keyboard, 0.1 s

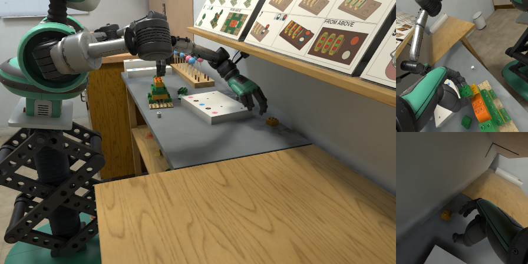R 199 390 1079, 32 95 3, 52 -15 -84, 52, tips 15 13 124, 24 80 126, 6 80 126, -10 40 66, -21 39 60. L -156 303 1310, 1 100 -1, -25 1 97, 25, tips 15 -24 124, 25 -64 125, 7 -65 125, -10 -41 57, -22 -41 51. Base. Camera 1267, -1 40 91, 100 1 0

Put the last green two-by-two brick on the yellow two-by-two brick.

R> d13 f3 s2 i2 e1 L> f3 s1 x15
